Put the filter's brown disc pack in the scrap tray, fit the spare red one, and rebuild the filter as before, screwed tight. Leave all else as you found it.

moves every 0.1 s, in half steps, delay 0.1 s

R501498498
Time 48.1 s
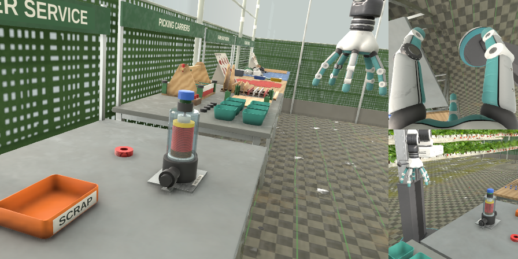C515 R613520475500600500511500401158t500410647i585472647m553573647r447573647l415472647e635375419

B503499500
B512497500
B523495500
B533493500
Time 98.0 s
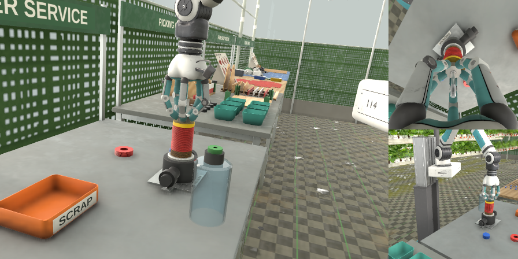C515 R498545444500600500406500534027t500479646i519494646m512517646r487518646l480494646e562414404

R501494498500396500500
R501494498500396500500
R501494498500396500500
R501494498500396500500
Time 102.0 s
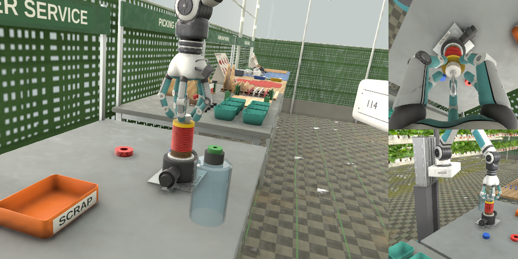C515 R498545444500600500417500555050t500467646i531490647m519527646r481526646l469490646e562414404

R503498499500602500500
R502498501500602500500
R502498501500602500500
R503498499500602500500
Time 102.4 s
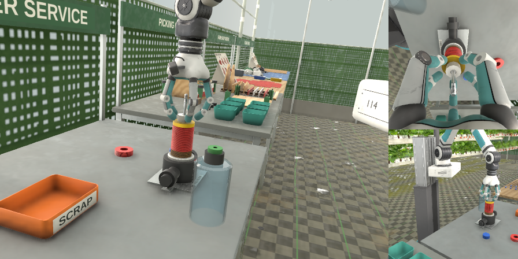C515 R498545444500600500480500598050t500467646i531490647m519527646r481526646l469490646e562414404

R503498499500602500500
R501498498500602500500
R500498500500602500500
R502498501502602501500
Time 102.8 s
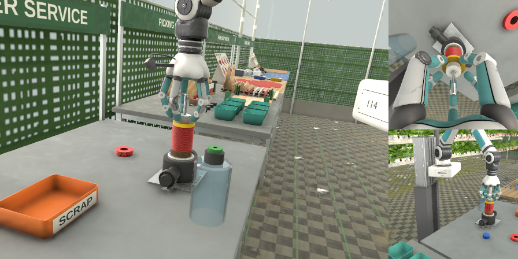C515 R498545444501600500555500583050t500467646i531490647m519527646r481526646l469490646e562414404

R503498499502602501500t500501500i498501499r501499500l501501500
R503498499500602500500t500505500i494502499m498497500r503496500l504502500
R503500499500602500500t500508500i491503499m496494500r505493500l507503500
R502500501500602500500t500510500i489504500m494491500r506491500l510503500
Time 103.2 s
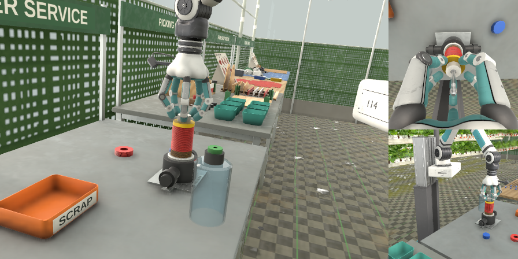C515 R498545444501600500598500520046t500470646i529491646m519526646r482525647l471491646e562414404

R503498499500596500500t500511500i490503500m493491500r506491500l511503500
R503498499502558501500t500505500i496501500m494492500r503496500l504501500
R503498499502510501500t500499500i500501500m497496500r500500499l502501500
R503498499500456500500t500505497i493503496m497496497r504493496l506502497
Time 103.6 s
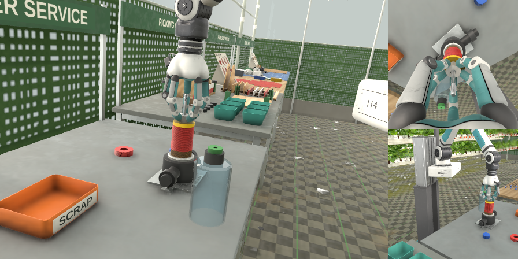C515 R498545444500600500594500466029t500477648i522492647m513518647r487519648l478493647e562414404

R503498499500416500500t500514493i482507490m491488491r511484490l517506491
R500498500500400500500t500519490i476508485m488482486r515479486l523508486
R503498499500396500500t500521488i473508483m486479484r517477483l526509483
R503496499500396500500t500522487i471509481m485477482r518475481l528509481
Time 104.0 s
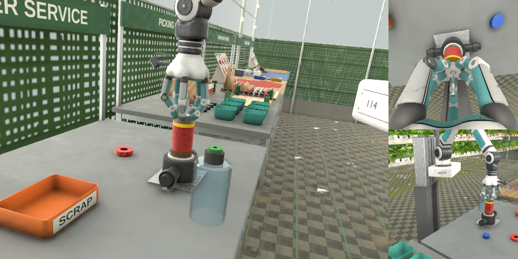C515 R498545444500600500596500527027t500478646i520493646m511517646r488518646l480493646e562414404

R503496499500396500500r517475481
R503496499500396500500
R503496499500396500500i472509482m486477483
R503496499500396500500
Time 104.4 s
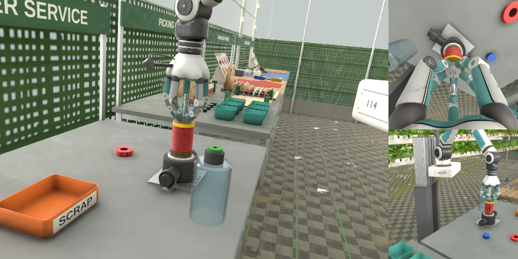C515 R498545444500600500547500588026t500479646i520493646m511517646r488518646l480494646e562414404

R503496499500396500500
R503496499498396499500
R503496499498396499500r516474482
R503496499500396500500
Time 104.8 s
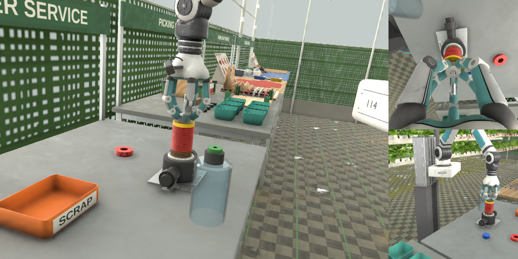C515 R498545444500600500470500595026t500479646i520493646m511517646r488518646l480494646e562414404

R503496499500396500500
R503496499500396500500
R503496499499396502500
R503496499500396500500
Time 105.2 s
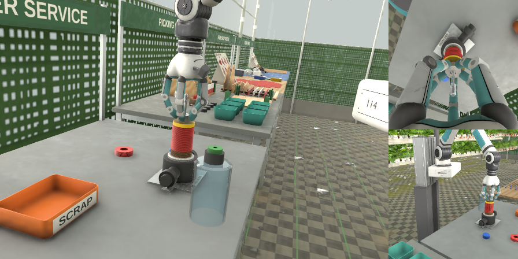C515 R498545444500600500411500545026t500479646i519493646m511517646r488518646l480494646e562414404

R503496499500396500500m487476483r515474481
R503496499500396500500
R503496499500396500500
R503496499500396500500
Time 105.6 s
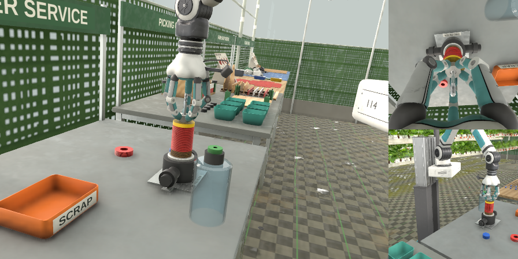C515 R498545444500600500405500468026t500479646i519493646m511517646r488518646l480494646e562414404

R503496499500396500500
R503496499500396500500
R503496499500396500500
R502496501500396500500t500519490i476508485m489479486r513477485l525508484
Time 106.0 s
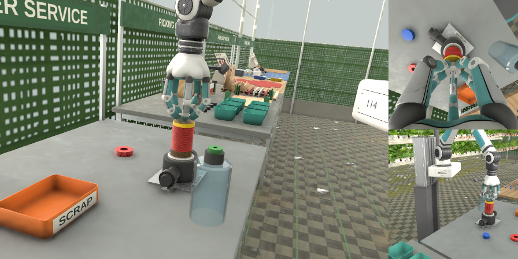C515 R498545444500600500457500410026t500479646i519493646m511517646r488518646l480493646e562414404

R502496501500396500500t500508496i489503495m495491495r506490495l511504495
R503496499500396500500t500499500i499500500m499500500r500499500l500500501
R503498499500396500500i501500500m500501500r500501500l499500500
R501498498500398500500
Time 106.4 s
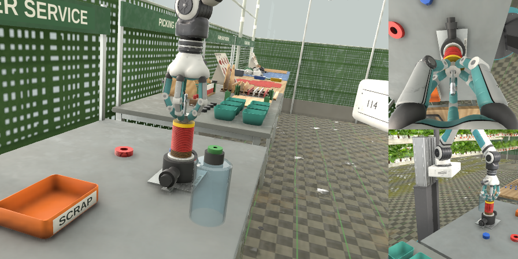C515 R498545444500600500535500406029t500477647i521493647m512518646r487519647l479493647e562414404

R501498498500424500500t500500499i500500499m501500499r500501499l500500499
R503498499500466500500t500498499i501499499m502501499r499501499l498500499
R503498499t500494499i506498499m504504499r496505499l494498499
Rt500490500i511496499m507508500r494507500l490497500
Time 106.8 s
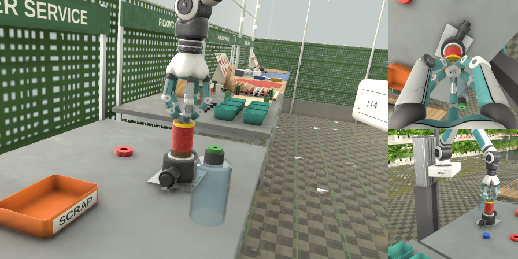C515 R498545444500600500572500430032t500475646i522492646m513520646r486520646l478492646e562414404

Rt500492500i509497500m506507501
Rt500496501i505499501l495499501
R502498501500528500500
R502498501500570500500
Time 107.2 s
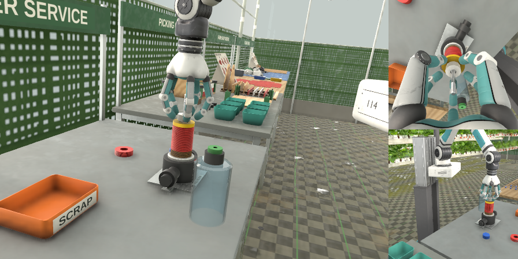C515 R498545444500600500570500428050t500466646i531490646m519526646r481526647l469490647e562414404

R503500499500594500500
R503500499500600500500
R503498499500602500500
R502498501502602501500
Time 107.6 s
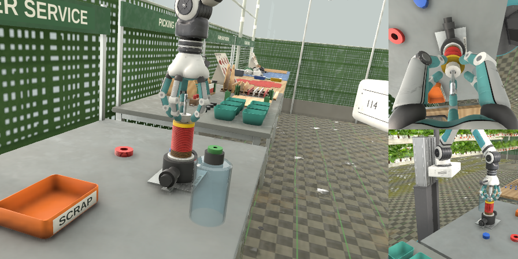C515 R498545444500600500506500400050t500467647i531490647m519527646r481527647l469490647e562414404

R502498501502602501500
R501498498500602500500
R501498498500602500500
R502498501500602500500
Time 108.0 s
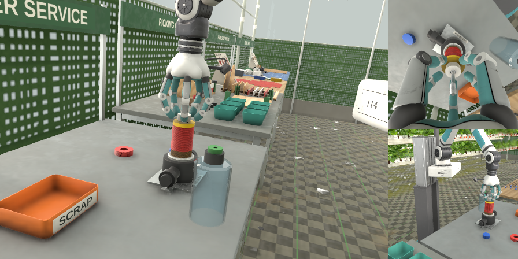C515 R498545444500600500434500425050t500467647i531490647m519527646r481527647l469490647e562414404

R502498501500600500500
R503498499500600500500
R503498499500602500500
R503498499500602500500
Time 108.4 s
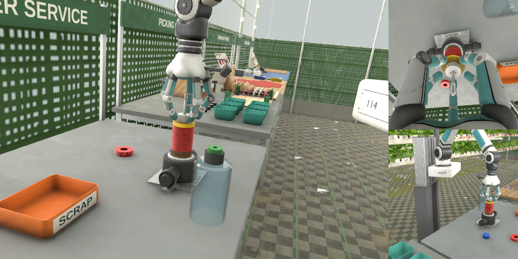C515 R498545444500600500400500493050t500467647i531490647m519527646r481527647l469490647e562414404

R502498501500602500500
R502498501500602500500
R503498499500602500500
R503498499500602500500
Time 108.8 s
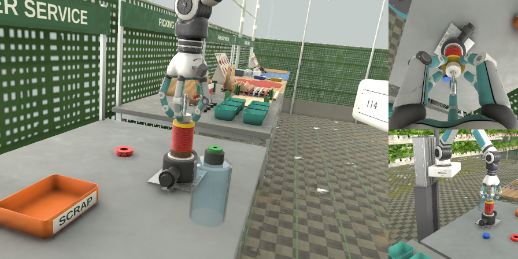C515 R498545444501600500425501566050t500467647i531490647m519527646r481527647l469490647e562414404

R503498499502602501500
R502498501502602501500
R501498498499602502500
R503498499499602502500
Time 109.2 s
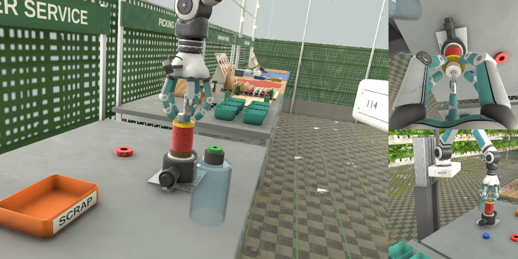C515 R498545444500600500493500600050t500467647i531490647m519527646r481527647l469490647e562414404

R502498501500600500500
R502498501500600500500
R503498499500602500500
R503498499500602500500t500501500i499500500l501500500
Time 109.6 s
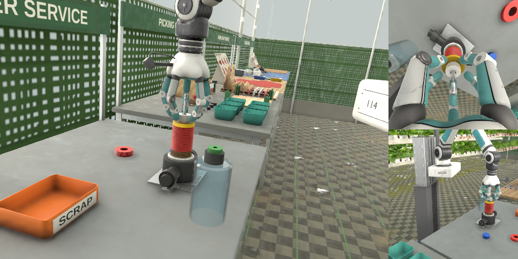C515 R498545444500600500565500576050t500467647i531490647m519527646r481527647l469490647e562414404

R503498499500602500500t500505500i496501500m498497500r502497500l504501500
R503498499500602500500t500508500i493502500m496495500r504494500l508502500
R500498500500602500500t500510500i490503500m494492500r506492500l510503500
R500498500500600500500t500511500i489504500m493491500r507490500l511504500
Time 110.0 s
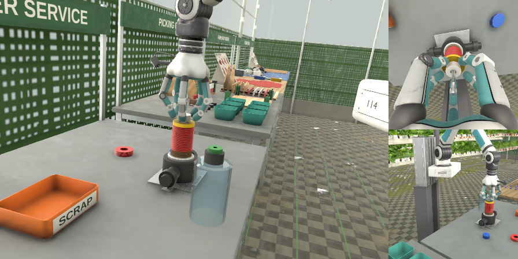C515 R498545444500600500600500507041t500472647i527491647m517524646r483524647l473491647e563413404

R503500499500574500500t500506500i494502500m494492500r503496500l506502500
Ri499501500m497496500r503495500
R503500499500476500500t500506497i491504496m496494497r505493496l509502496
R503500499500428500500t500514492i481507489m490486490r511485490l519506489
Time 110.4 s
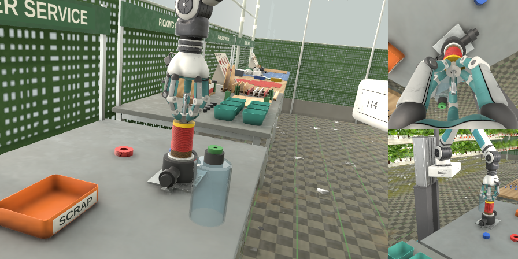C515 R498545444500600500595500468029t500478648i522492648m513518648r486518648l479493648e563413404

R503500499500402500500t500519488i473509483m486480484r516480484l526509483
R503498499500396500500t500518490i475508485m487481486r515481486l524508485
R504498500500396500500t500520489i472509482m485478483r518478483l527509482
R504496500500396500500t500521488i471510481m484477482r518477481l528509481
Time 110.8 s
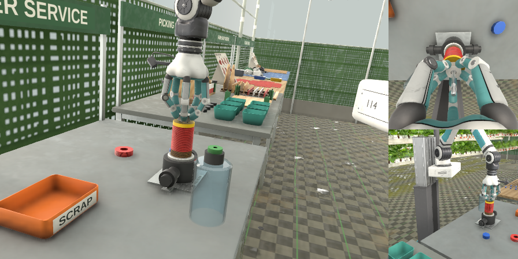C515 R498545444500600500592500539026t500480646i520493647m512518646r487517647l480494647e562414404

R503496499500396500500m484476482r519477481
R502496501499396502500l529509481
R502496501499396502500
R502496501500396500500
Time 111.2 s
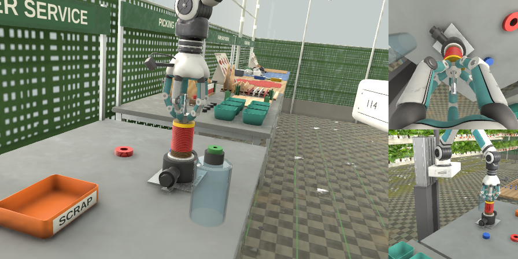C515 R498545443500600499536501593026t500480646i520493647m512518646r487517646l480494647e562414404

R502496501500396500500
R502496501500398500500
R502496501500398500500
R502496501499396502500
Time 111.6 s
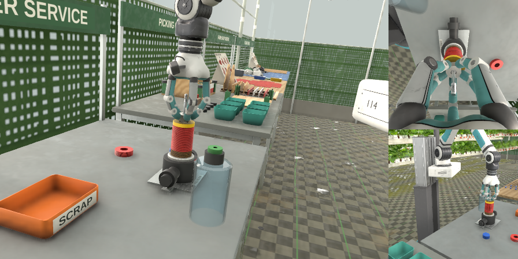C515 R498545444501600500459500591026t500480646i520493647m512518646r487517646l480494647e562414404

R500496500499396502500
R500496500500396500500
R501496498500396500500
R501496498500396500500
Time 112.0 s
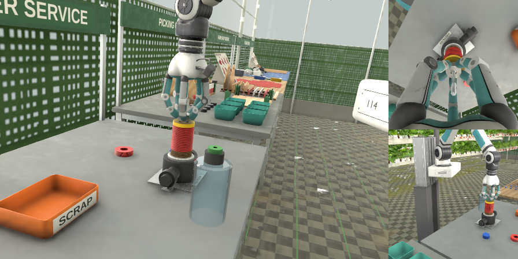C515 R498545444500600500406501534026t500480646i520493647m512518646r487517646l480494647e562414404

R501496498500396500500m485476482r520478481l529508481
R501496498499396502500
R501496498499396502500
R501496498500396500500
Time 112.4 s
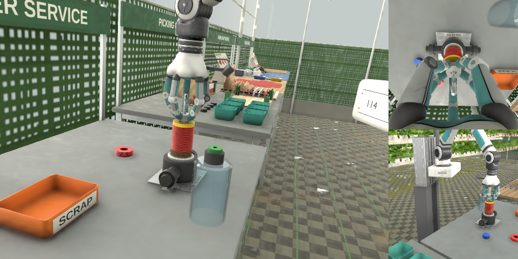C515 R498545444500600500410500457026t500480646i520492647m512517646r487517646l480494647e563414404

R501496498500396500500
R501498498500396500500
R503498497500396500500
R503496497500396500500t500512494i483507491m491486491r512487491l517504491
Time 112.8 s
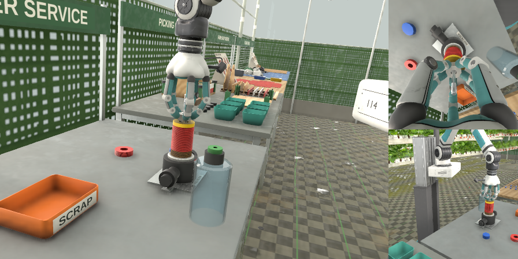C515 R498545444500600500468500405026t500480646i520492647m513517646r487517646l481494647e562414404

R503496497500396500500t500501499i498501499m499499499r501499499l502500499
R503498497500396500500t500499500i501500500m500501500r499500500l499500500
R503498499500396500500r500501500
R503498499500410500500t500500499m501500500r500501500
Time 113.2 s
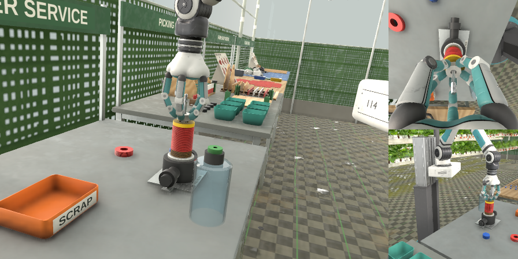C515 R498544444500600500546500411029t500478647i522492647m513519647r485518647l479493647e563413404

R503498499500450500500t500500499i500500499l500500499
R503498499500484500500t500496499i504499499m503503499r499504499l496499499
Rt500491499i508498499m505506499r496507499l491497499
Rt500489500i510497500m506508500r495509500l489497500
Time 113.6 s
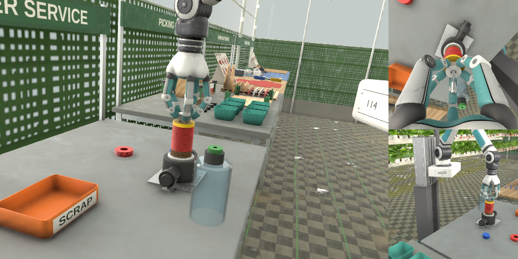C515 R498544444500600500572500430033t500475646i524492647m515520646r485520646l477493646e563413404

Rt500493500i507498500m504506500r496506500l493498500
Rt500497501m502503501
R503498499500502500500
R503498499500522500500
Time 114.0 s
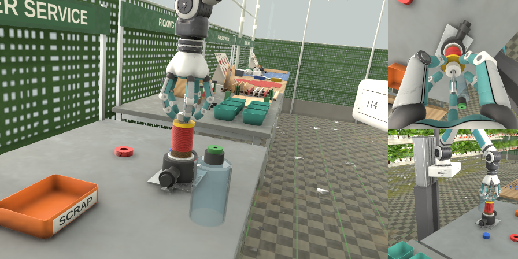C515 R498544444500600500572500430050t500467646i532489646m519527646r481527646l469490646e563413404

R502498501499564502500i500501500
R502498501499594502500
R503498499500602500500
R501498498500602500500
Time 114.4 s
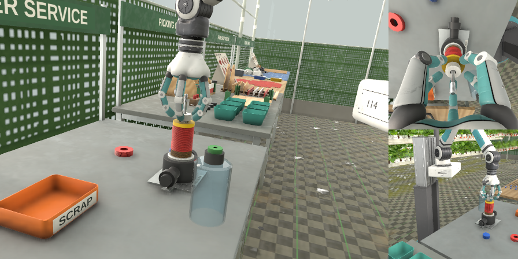C515 R498544444500600500527500404050t500467647i532490646m519527647r480527646l469490646e563413404

R501498498500602500500
R502498501500602500500
R502498501500602500500
R503500499500604500500
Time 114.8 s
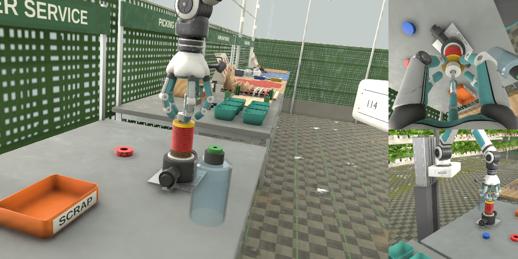C515 R498544444500600500451500413050t500467647i532490646m519527647r480527646l469490646e563413404

R503500499500604500500
R503498499500602500500
R502498501500602500500
R502498501500604500500t500504500i497500500m498497500r501498500l502500500
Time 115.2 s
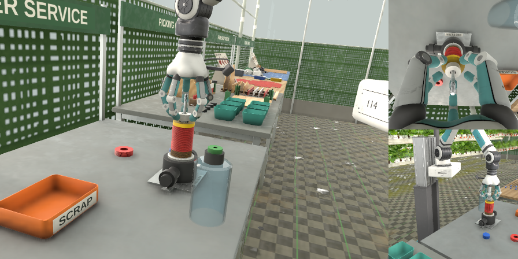C515 R498544444500600500404500474050t500467647i532490646m519527647r480527646l469490646e563413404

R503498499500604500500t500507500i494501500m496494500r503495500l505502500
R503498499500602500500t500510500i491502500m494492500r505493500l509503500
R503498499500602500500t500511500i489504500m493491500r507491500l511503500
R502498501499582502500t500506500i490504500m497495500r507491500l510503500
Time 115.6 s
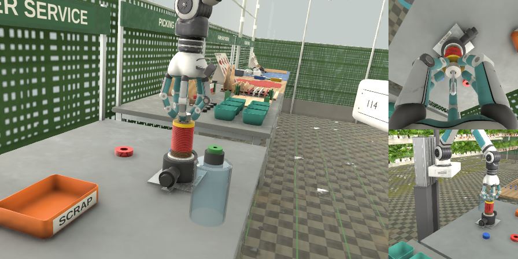C515 R498544444501600500414500550037t500475647i526491647m515521647r484522646l474492646e563413404

R502498501499540502500t500506500i495502500m496495500r503496500l504501500
R503498499500490500500t500504498i496501498m496496497r502496498l503501498
R501498498500438500500t500513493i485505491m489486491r508487491l514504492
R502498501500408500500t500519488i476508484m484478483r515479484l523508485
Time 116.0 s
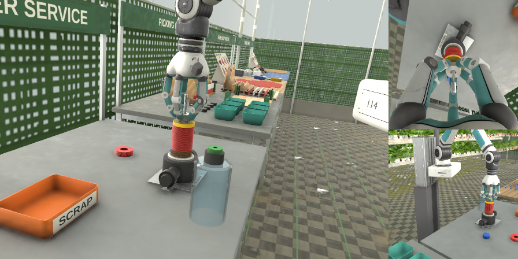C515 R498544443500600500422500563029t500478648i521493647m513518648r486519647l479493647e563413404

R502496501500400500500t500521487i474508482m484476481r518477481l527509482
R502494501500398500500t500522487i474508483m484475481r518477482
R502492501500398500500r518476482
R500492500499398502500
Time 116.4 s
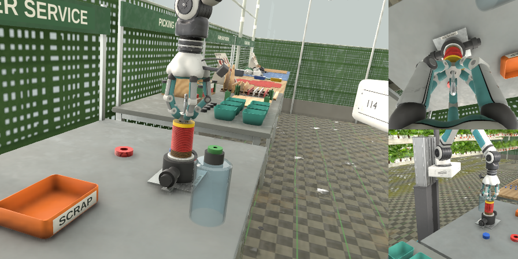C515 R498545444501600500400501491026t500479646i519493646m512517646r487518646l480494646e563413404

R501490498499398502500i474509483
R501490498502398501500m483476481
R501490498502398501500
R501488498500398500500
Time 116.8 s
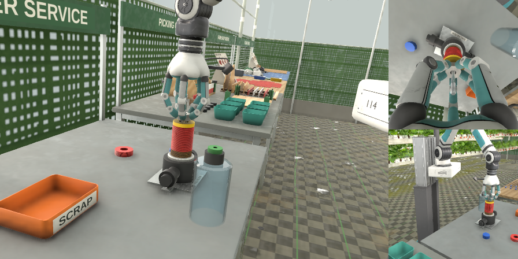C515 R498544444500600500436500423026t500479646i519493646m512517646r487518646l480493646e563413404

R501488498500398500500
R501490498500400500500
R503490499500400500500
R503498499500398500500
